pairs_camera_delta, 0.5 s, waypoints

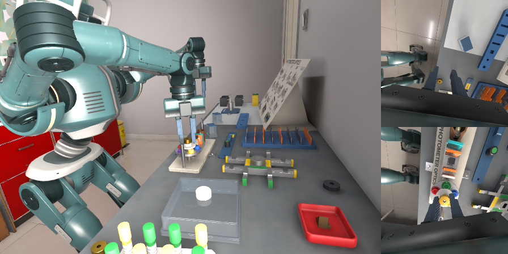R -9 34 629, 9 95 29, 99 -11 8, 24. L 39 -141 954, 8 95 29, 95 2 -31, 30. Base. Camera 290, -8 -95 -29

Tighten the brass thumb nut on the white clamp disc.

R: rotation rx=+1.3 ry=+15.3 rz=+4.6 grip=-24 | L: position x=+0 y=+0 z=+0 | base forward=+0 left=+0 turn_left=+0.0
